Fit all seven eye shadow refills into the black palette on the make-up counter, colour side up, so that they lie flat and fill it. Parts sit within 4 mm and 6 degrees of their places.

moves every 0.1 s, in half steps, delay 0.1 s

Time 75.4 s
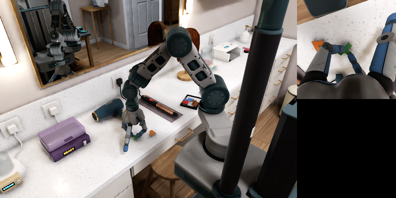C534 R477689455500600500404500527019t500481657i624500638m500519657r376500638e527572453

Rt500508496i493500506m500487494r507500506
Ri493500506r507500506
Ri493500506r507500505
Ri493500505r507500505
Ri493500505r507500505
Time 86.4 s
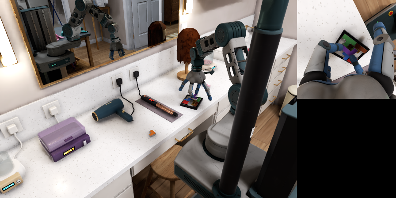C534 R562681534501600501443501418033t500474657i602500653m500526657r402500656e583574479

R476506470499488502500
R489502482500494500500
hold
R498500499
hold
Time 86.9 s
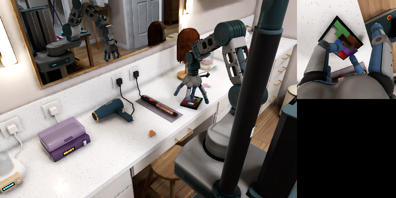C534 R557682526500600501453501412033t500474657i598500656m500526657r402500656e581572475

hold
hold
R498502499
R498504499498498499500
R498506499
R497506501
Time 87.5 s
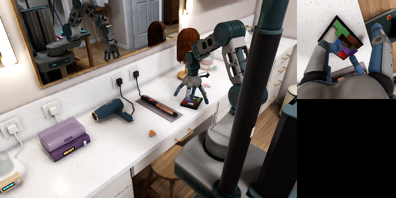C534 R557683526500600500453500412033t500474657i598500656m500526657r402500656e581572475

R500508500
R500508500
R502508501500498500500
R501506503502496501500
R501504503
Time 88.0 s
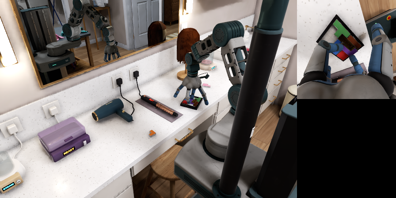C534 R557685526500600500454500411033t500474657i598500656m500526657r402500656e580573477

R500504500
R498504499
R498504499
Rt500503498i506500497m500494497r493500496
Rt500497500i515500491m500501499r482500489
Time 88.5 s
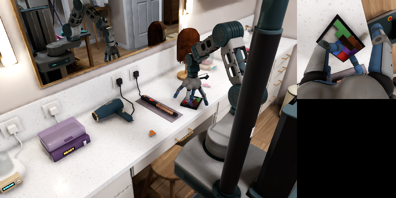C534 R556686526500600501455501411033t500474657i598500656m500526657r402500656e580573477

Rt500493501i525500483m500506501r482500489
Rt500493501m500508501r486500490
Rr487500490
Rm500503501
Ri502500498r493500494
